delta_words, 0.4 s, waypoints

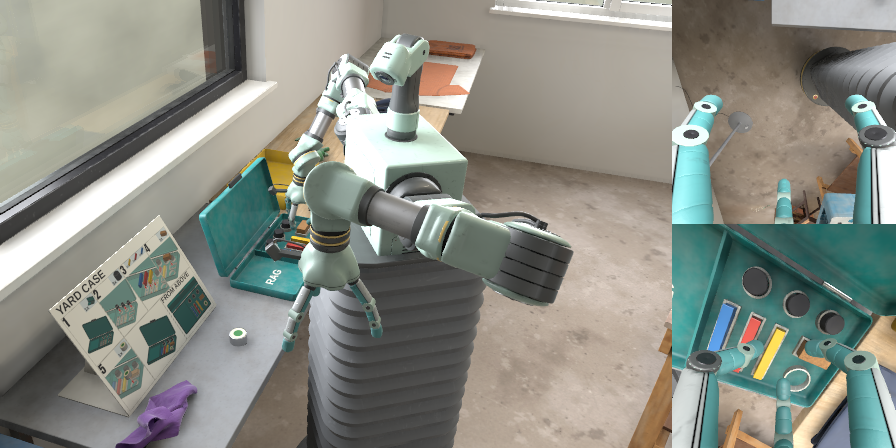R -85 992 1661, -8 99 9, 35 -5 94, 54, tips 0 -35 146, 30 18 146, -31 17 147. L 9 631 747, 0 100 0, -26 0 97, 142, tips 0 82 147, 71 -41 147, -71 -41 147. Base. Camera 1079, 2 52 86, 100 -4 0

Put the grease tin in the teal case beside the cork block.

R left 49 up 1 near 179 tipnear 1 cw 10 tipright 2 open 1t500500500i500500500m500500500 L left 1 B500500500
